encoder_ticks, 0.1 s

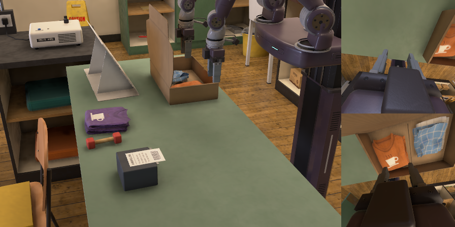R joints 2 31 17 104 -1 28 -1, 443 -205 190, 0 0 -100, 0 -100 0, 55. L joints -17 36 5 116 -1 23 17, 410 84 189, 1 1 -100, -2 -100 -1, 56. Torso joints 817. Base. Camera 919 1507 815, -20 -86 -47, -97 23 -1
2070,2404,2236,3231,2040,2370,2036,55,1857,2453,2103,3367,2035,2313,2238,56,817,0,0,2048

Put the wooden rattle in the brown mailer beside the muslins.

2071,2403,2236,3232,2040,2369,2034,55,1856,2453,2103,3368,2034,2313,2239,56,817,2,60,2048
